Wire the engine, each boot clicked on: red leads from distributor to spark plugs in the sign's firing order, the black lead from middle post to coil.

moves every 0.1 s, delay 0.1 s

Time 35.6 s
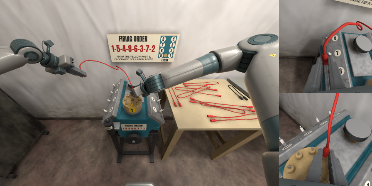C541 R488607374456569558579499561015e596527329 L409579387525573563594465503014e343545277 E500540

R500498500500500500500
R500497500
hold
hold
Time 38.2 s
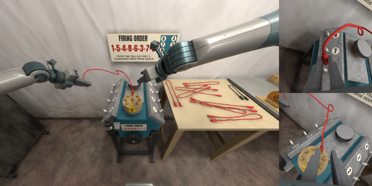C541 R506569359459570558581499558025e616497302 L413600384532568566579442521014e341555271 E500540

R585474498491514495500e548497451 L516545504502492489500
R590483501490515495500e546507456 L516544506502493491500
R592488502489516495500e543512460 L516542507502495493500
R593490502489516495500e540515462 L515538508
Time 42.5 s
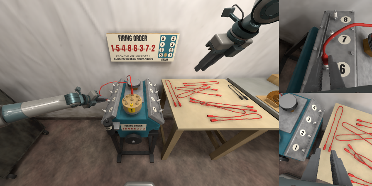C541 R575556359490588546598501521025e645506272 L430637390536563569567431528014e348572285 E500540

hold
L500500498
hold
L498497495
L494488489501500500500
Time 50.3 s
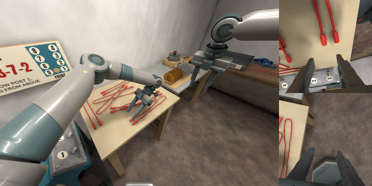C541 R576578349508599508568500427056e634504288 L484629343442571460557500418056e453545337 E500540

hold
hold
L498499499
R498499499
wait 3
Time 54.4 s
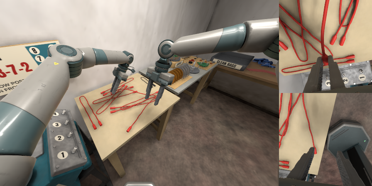C541 R510599341476594476569499428056e601516322 L449614383456584469557500418014e430537336 E500540

R446561491482500521500e485582532
R463563492482501521500e496586523 L500499499
R477560493484501519500
R488552495487501516500
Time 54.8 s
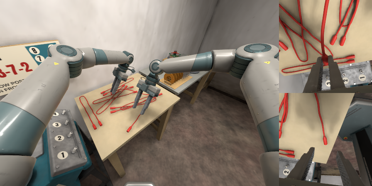C541 R495618339457580458569499428056e597540330 L449615383456584469557500418014e430537336 E500540

R494542496490501512500
R497527498494500508500
R499514498
R500505499499500502500
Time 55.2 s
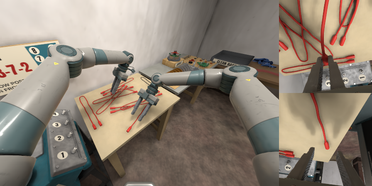C541 R494629338449571452569500428056e599555331 L449614382456584469557500418014e430537336 E500540

hold
hold
hold
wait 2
R490504488499493500469
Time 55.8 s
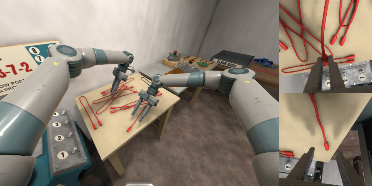C541 R494629338448571451569500427056e599556331 L449614383456584469557500418014e430537336 E500540

R480510477499486501500
R471515467498480501500
R468519464498478501500e450520514
R473523468498483501500e456520511
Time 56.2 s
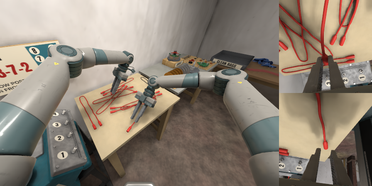C541 R488632332455569444578500438025e589560334 L449614383456584469557500418014e430537336 E500540

R481525476
R490524485
R496520492
R499515496
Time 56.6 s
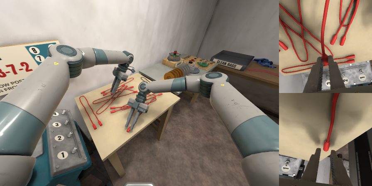C541 R482640325462568438585500447025e582565335 L449614383456584469557500418014e430537336 E500540

R500510498
hold
R500502499501500499475
hold
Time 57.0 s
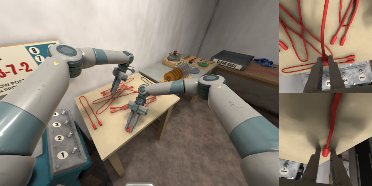C541 R482643325462568438585500447025e582567336 L449614383456584469557500418014e430537336 E500540

hold
R500502499500500500500
R501499499 L500497499501500499500
R502486500503499498500 L501490497502498497500
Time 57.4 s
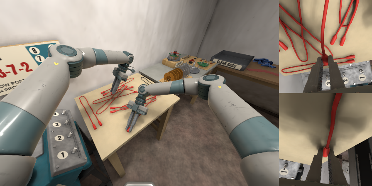C541 R482643325462568438585500448014e581567336 L449614383456584469557500418014e430537336 E500540

R504469501507498496500 L501480496505496494500
R509449504516495491500e497435502 L502468494507494490500
R514437507525492486500e490410499 L501459492509493487500
R518432511533490483500e484392492 L502452491511492485500
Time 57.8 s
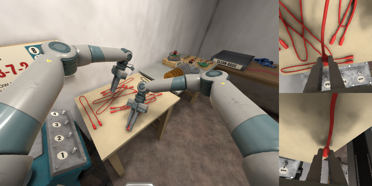C541 R484633325467576443587500450014e581551335 L450608382463588472560500420014e422530333 E500540

R521432514537488481500e479387483 L501447490513491484500e453463478
R526432518540487482500e480389474 L502444490514490483500e452464474
R530432521540486483500e484396465 L502443490515490483500e451466471
R536429524540484485500 L503442490516489483500e450470468
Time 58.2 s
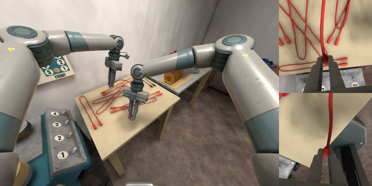C541 R491613330489596475592501461014e577516329 L450593379480596482568500427014e406518325 E500540

R542428526538483487500 L503442489518489483500e449473465
R548428528535482490500 L503442488519488482500e447476461
R551429529532481492500 L502443486521488482500
R555432530528481495500 L501444485522487482500
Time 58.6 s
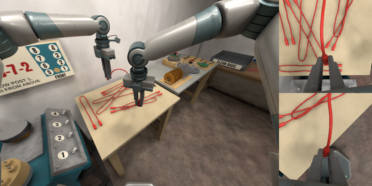C541 R503591339503599515598501479014e582492315 L451575377500600500576501435014e390509313 E500540

R556434530525481497500 L501446484523487482500
R558436530522481498500 L500449484523487483500
R558438530521481499500e577500455 L499452483524487484500e455494453
R558438530521481500500e578510454 L498455482524488485500e459496454
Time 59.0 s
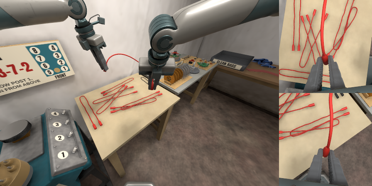C541 R520571349499591541600500501014e604487301 L451559372516595526585500447014e373506299 E500540

R557438529520481502500e578519453 L497458481524488486500
R555440527520482503500e575527455 L496462482523489488500
R552443525518483503500e568532458 L496467484521490490500
R545450522516485503500e556532464 L497472486518491492500
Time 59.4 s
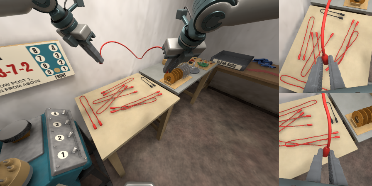C541 R537552358487581558598501521014e628494287 L449546367524582552591500459014e362505286 E500540

R537459518513488503500e543529472 L497477488515493494500
R525472512509492502500 L498484491510495496500
hold
hold
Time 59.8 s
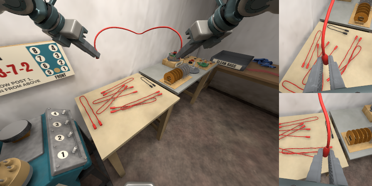C541 R548540364477572566594500534014e638501279 L448540364524571566594500466014e358506280 E500540

hold
hold
hold
hold
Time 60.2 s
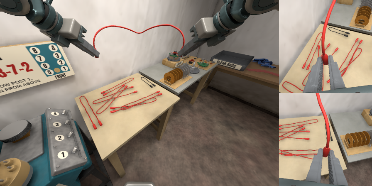C541 R549539364476571566594499534014e639501279 L448539364524571567594500466014e358506280 E500540

hold
hold
L501499499
hold
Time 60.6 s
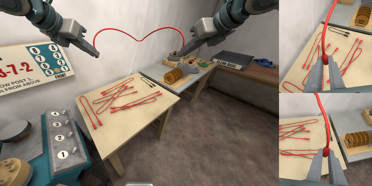C541 R549539364476571566594499534014e639501279 L448539364524571567594500466014e358506280 E500540

hold
hold
R501499498
hold
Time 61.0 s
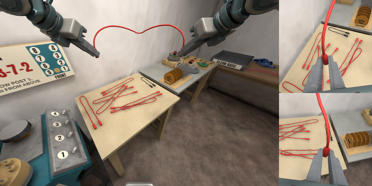C541 R549539364476571566594499534014e639501279 L449539364524571567594500466014e358506280 E500540

hold
R500499499
hold
hold
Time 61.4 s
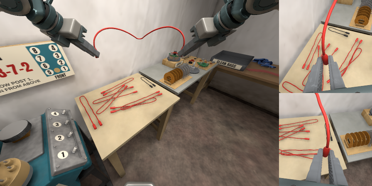C541 R549539364476571566594499534014e639501279 L449539364524571567594500466014e358506280 E500540

B499501502
B495505509
B488511521
B480518534
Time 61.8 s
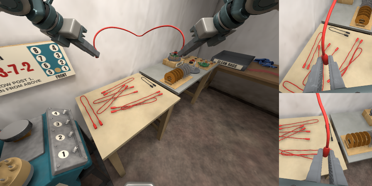C541 R549539364476571566594500534014e637501278 L448539364524571566594500466014e356505277 E500540

B473525547
B467530557
B462534566
B458537572
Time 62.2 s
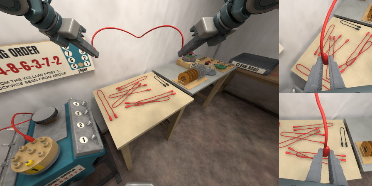C541 R549539364476571566594499534014e635501280 L448539363524571566594500466014e354506273 E500540

B456539577
B454540579
L500499498 B454539579
B455538577
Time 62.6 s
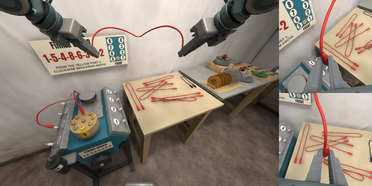C541 R549539364476571566594499534014e635501280 L449539364524571566594500466014e354506273 E500540

B458536573
R503500499 B462534566
B468529557
B474524547
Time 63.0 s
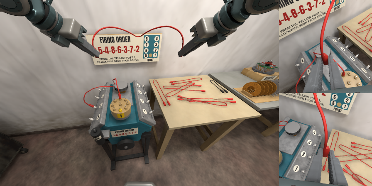C541 R549539364477571566594499534014e640501279 L449539364524570567594500466014e359506280 E500540

B481518535
B488512522
hold
hold
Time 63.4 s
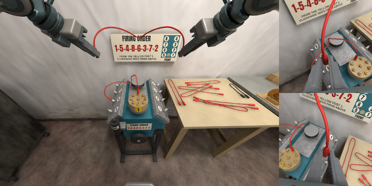C540 R550539365477571566594499534014e640502280 L449539364524570567594500466014e359506281 E500540

hold
hold
hold
hold
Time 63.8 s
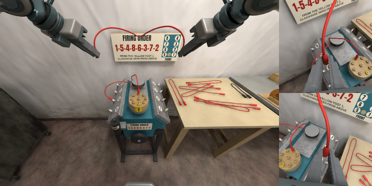C541 R549539364476571566594500534014e638501278 L449539364524571566594500466014e358506280 E500540

hold
hold
hold
hold
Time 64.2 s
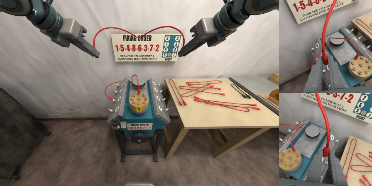C541 R549539364476571566594499534014e639501279 L449539364524571567594500466014e358506280 E500540

hold
hold
R486507498 L494506506499498499500
R470516498500499500500 L489513514497495498500
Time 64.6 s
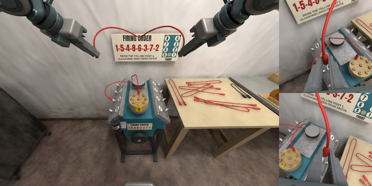C541 R549539364476571566594499534014e639501279 L448539364524571567594500466014e358506280 E500540

R452527499501498500500 L482522525495492497500
R438534499e460485538 L477528532494490496500
R431538498501497501500e451485543 L473532537494488495500
R427540497 L471535539493487494500
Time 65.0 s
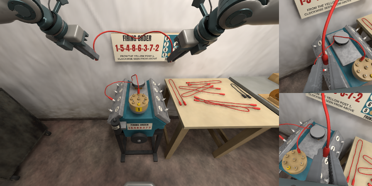C541 R535547364476571566594499535014e632498286 L443546372521574564596495474014e358508283 E500540

R426541496501497501500 L470536540493486493500
R427543497500497501500 L470537541493486493500e502517517
R430548500501497501500 L470536542494486492500e503517517
R435553503501497501500 L470536542495486492500e504517517
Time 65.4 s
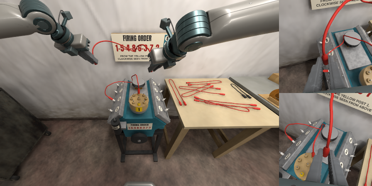C541 R512560364474570566593499538014e614495301 L434558385518577561598486489014e359514287 E500540

R444560507 L472535540495486492500e504518517
R454564511 L474532537496487492500e505517517
R467564513500498501500 L478527532497488493500
R478559513e472542533 L482523527498490494500
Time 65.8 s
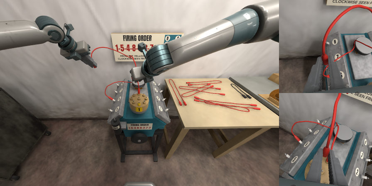C541 R494582367472570566592499540014e592504320 L425570398516580558597476506014e360520293 E500540

R487549512e482537525 L486518522499492495500
R493539509 L489514518499493496500
R497525506 L492509511499495497500
hold
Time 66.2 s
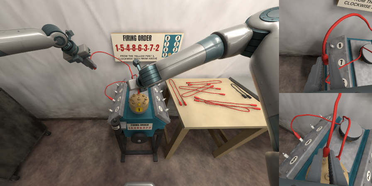C541 R490596371471570565591500541014e587514326 L420575405515580558595472514014e361523296 E500540

L499501501
hold
hold
hold
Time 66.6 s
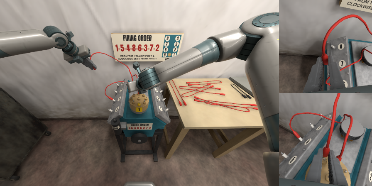C541 R490597371471570565591500541014e587515327 L420576406515580558595471515014e361524296 E500540

hold
hold
R502499499 L502498499
hold
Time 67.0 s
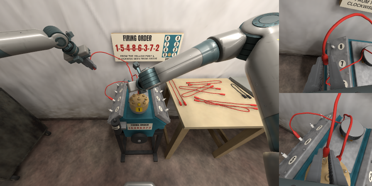C541 R490597371471570565591500541014e587515327 L420576406515580558595471515014e361524296 E500540

hold
hold
hold
hold
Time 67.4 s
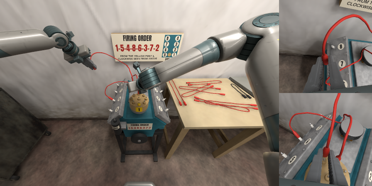C541 R490597371471570565591500541014e587515327 L420576406515580558595471515014e361524296 E500540

hold
hold
hold
hold
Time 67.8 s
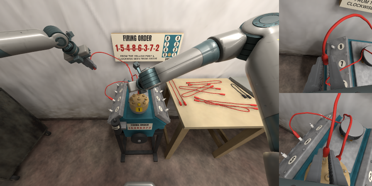C541 R490597371471570565591500541014e587515327 L420576406515580558595471515014e361524296 E500540

R501505499501501500500
R502510499
R502515498
R502516499
R501516499
